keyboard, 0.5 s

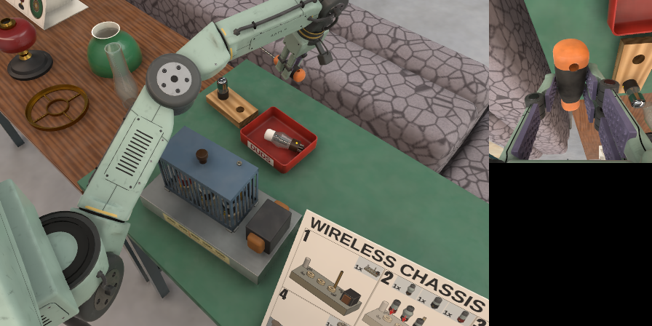R 106 700 816, -20 94 27, -80 0 -60, 32. Base. Camera 833, -1 81 59, 100 2 0

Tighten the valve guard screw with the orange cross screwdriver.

> a3 r11 s10 k1 q1 l2 x32
